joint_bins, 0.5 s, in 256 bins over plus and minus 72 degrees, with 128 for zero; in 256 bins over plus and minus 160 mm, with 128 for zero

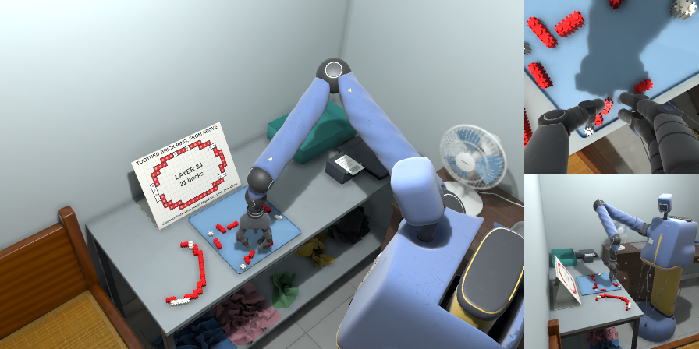R joints 118 17 -127 120 -54 10 -33, 622 -24 835, 0 0 -100, -76 -65 0, 23, tips 0 -24 177, 15 22 178, -15 22 178. Torso joints 595. Base. Camera -61 921 2320, 41 -59 -69, -80 -60 3

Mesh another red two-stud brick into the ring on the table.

126 127 126 126 130 126 128 39 128 128 128 128 128 128 128 128 128 128 128 128 128
